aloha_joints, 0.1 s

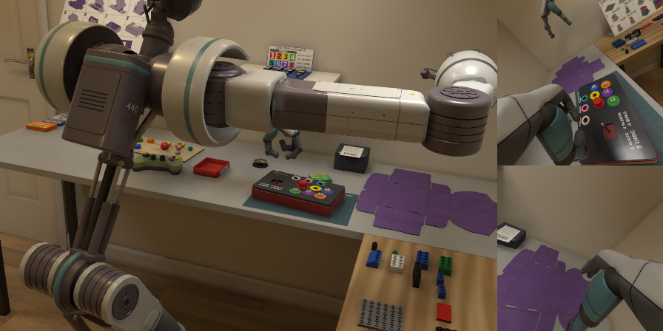R joints 122 84 -90 95 78 -60 23, 714 -635 283, 0 1 -100, 99 -16 0, 119, tips 21 -14 152, 30 130 154, 6 130 155. L joints 104 30 -89 107 71 -51 9, 649 -117 114, 1 0 -100, -34 94 0, 9, tips 24 -37 133, 26 -79 135, 9 -55 93. Torso joints 439. Base. Camera -881 -785 729, 83 43 -36, 48 -88 5
[1.807, 0.523, -1.550, 1.861, 1.245, -0.896, 0.149, 0.08, 0.024, -0.037, 0.133, 0.026, -0.079, 0.135, 0.009, -0.055, 0.093, 2.131, 1.467, -1.572, 1.651, 1.354, -1.049, 0.403, 1.00, 0.021, -0.014, 0.152, 0.030, 0.130, 0.154, 0.006, 0.130, 0.155, 0.439, 0.000, 0.000, 0.000]

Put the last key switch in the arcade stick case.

[1.801, 0.639, -1.547, 1.925, 1.197, -0.894, 0.230, 0.08, 0.025, -0.037, 0.133, 0.026, -0.079, 0.135, 0.009, -0.055, 0.092, 2.131, 1.466, -1.572, 1.651, 1.353, -1.050, 0.403, 1.00, 0.021, -0.014, 0.152, 0.030, 0.130, 0.154, 0.006, 0.130, 0.155, 0.439, 0.000, 0.000, 0.000]
